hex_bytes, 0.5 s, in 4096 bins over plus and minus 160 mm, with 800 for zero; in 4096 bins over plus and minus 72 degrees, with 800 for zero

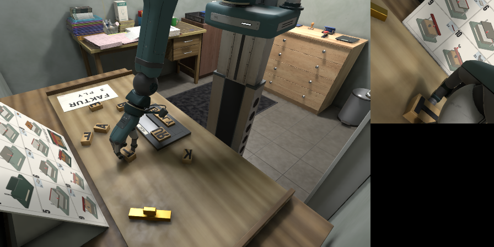R -172 504 472, 0 100 -1, -66 0 -75, 15, tips 15 24 124, 15 64 125, 7 44 65. Camera 534, 3 62 79, 100 -4 0

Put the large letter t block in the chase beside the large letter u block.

7E67FC8017A09CAA65FF2800800800800800800800800800
